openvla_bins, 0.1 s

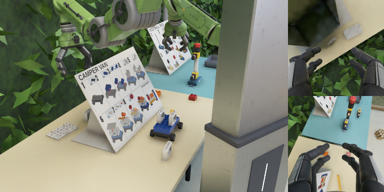R 145 -228 1436, 10 52 85, 98 8 -16, 32, tips 18 -24 147, 18 24 147, -18 24 147, -18 -24 146. L -273 -106 1270, 11 95 28, -88 22 -43, 78, tips 18 47 146, 18 -47 146, -18 -46 146, -18 46 146. Base. Camera 629, 0 -92 -40

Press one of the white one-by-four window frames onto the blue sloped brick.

128 128 128 128 128 128 64 128 128 128 128 128 128 128 128 128 128 128 128 132 138 133 123 116 120 158 128 128 128 128 128 128 128 128 128 128 128 128 128 128 128
